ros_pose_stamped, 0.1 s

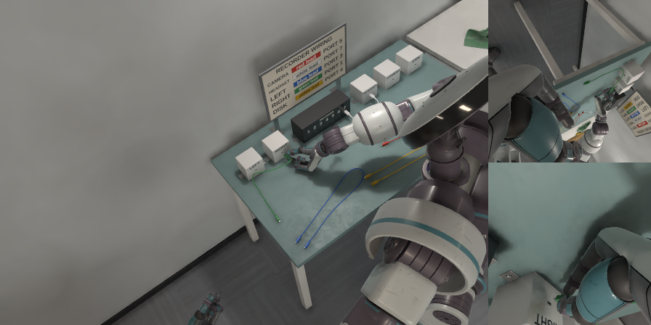R 662 -262 46, 98 14 -16, -20 29 -94, 0, tips 25 45 153, 24 70 155, 8 56 78. L 538 433 215, -4 -91 41, -3 41 91, 11, tips 21 -36 153, 23 -80 155, 9 -54 93. Base. Camera -31 666 1560, 45 -43 -79, -83 -52 -19
right_pose: {position: {x: 0.6621, y: -0.2618, z: 0.0464}, orientation: {x: -0.489, y: 0.585, z: -0.342, w: 0.549}}
right_gripper: {position: 0.0000}
right_thumb: {thumb_x: 0.0246, thumb_y: 0.0452, thumb_z: 0.1533}
right_index: {index_x: 0.0244, index_y: 0.0696, index_z: 0.1547}
right_middle: {middle_x: 0.0085, middle_y: 0.0563, middle_z: 0.0779}
left_pose: {position: {x: 0.5378, y: 0.4326, z: 0.2153}, orientation: {x: 0.543, y: -0.022, z: 0.001, w: 0.840}}
left_gripper: {position: 0.0111}
left_thumb: {thumb_x: 0.0210, thumb_y: -0.0356, thumb_z: 0.1535}
left_index: {index_x: 0.0233, index_y: -0.0800, index_z: 0.1551}
left_middle: {middle_x: 0.0088, middle_y: -0.0541, middle_z: 0.0927}
base: {forward: 0.0000, left: 0.0000, turn_left: 0.000}

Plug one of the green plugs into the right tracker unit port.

right_pose: {position: {x: 0.6615, y: -0.2576, z: 0.0480}, orientation: {x: -0.495, y: 0.594, z: -0.387, w: 0.502}}
right_thumb: {thumb_x: 0.0248, thumb_y: 0.0537, thumb_z: 0.1506}
right_index: {index_x: 0.0264, index_y: 0.0597, index_z: 0.1517}
right_middle: {middle_x: 0.0085, middle_y: 0.0563, middle_z: 0.0789}
left_pose: {position: {x: 0.5379, y: 0.4332, z: 0.2153}, orientation: {x: 0.542, y: -0.022, z: 0.001, w: 0.840}}
left_gripper: {position: 0.0108}
left_thumb: {thumb_x: 0.0213, thumb_y: -0.0361, thumb_z: 0.1534}
left_middle: {middle_x: 0.0088, middle_y: -0.0540, middle_z: 0.0924}
base: {forward: 0.0003, left: 0.0000, turn_left: 0.000}
